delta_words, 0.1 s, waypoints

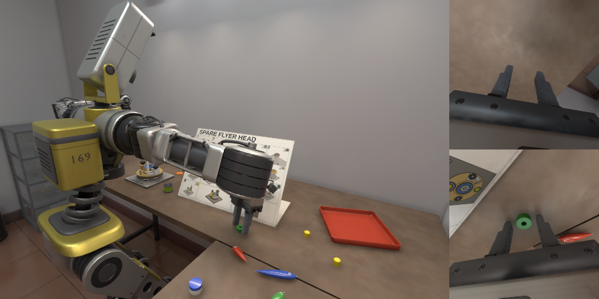R 56 434 626, -16 98 -9, 50 0 -87, 42. L -557 306 1284, 0 100 0, -94 0 35, 40. Base. Camera 453, 0 28 96, 100 -1 0

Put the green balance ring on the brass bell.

R right 0 tipaway 0 close 41 B500500500
